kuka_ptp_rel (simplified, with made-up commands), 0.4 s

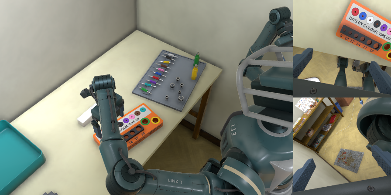R joints 52 43 34 124 23 109 27, 39 -357 384, -76 45 -46, 63 68 -38, 110. L joints 118 40 -105 83 111 -97 41, 507 234 251, 0 0 -100, 0 -100 0, 110. Torso joints 267. Base. Camera 60 614 1060, 39 -53 -76, -80 -60 1

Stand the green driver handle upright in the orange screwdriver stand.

R: PTP_REL {A1 -18.68, A2 15.74, A3 -1.11, A4 -3.63, A5 -2.63, A6 0.23, A7 -25.26}
